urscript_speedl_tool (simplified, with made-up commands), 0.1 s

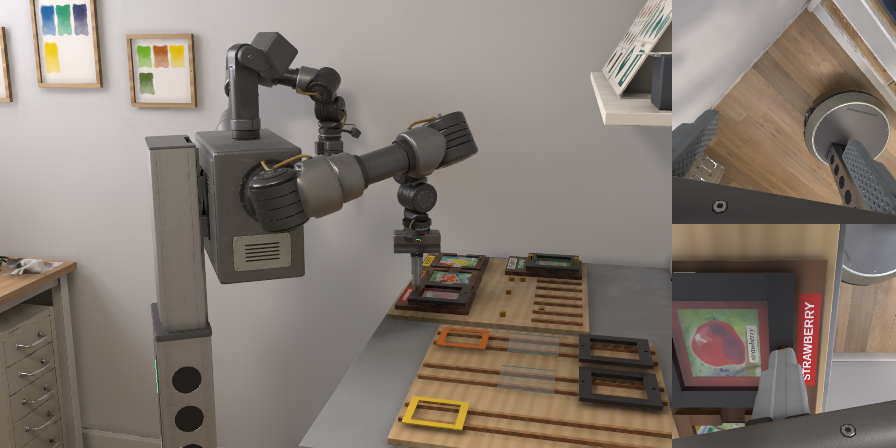R 188 586 1837, 1 100 1, -100 1 6, 0. L -19 419 2286, 0 100 0, 27 0 -96, 110. Base. Camera 650, 0 23 97, 100 1 0

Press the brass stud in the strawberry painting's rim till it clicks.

right: speedl(in_tool([0.043, -0.004, -0.120, 0.00, 0.01, -0.17]), a=5)
right: rq_move(162)
left: speedl(in_tool([0.000, 0.000, 0.000, 0.00, 0.00, 0.00]), a=5)
left: rq_move(0)
set_base([0.000, 0.000, 0.00])
